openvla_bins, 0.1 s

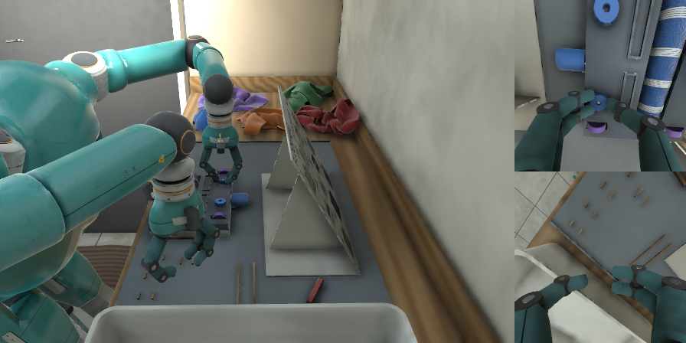R -122 158 688, 0 87 49, 67 -36 65, 29, tips 0 -24 130, 12 22 130, -12 22 131. L -92 13 1094, 0 88 48, -100 2 -4, 15, tips 0 16 145, 12 -16 146, -12 -16 146. Base. Camera 606, 0 -87 -49

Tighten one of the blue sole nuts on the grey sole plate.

128 128 128 128 128 128 59 128 128 128 128 128 128 128 128 128 128 128 128 128 167 150 1 128 128 128 128 128 128 128 128 128 128 128 128
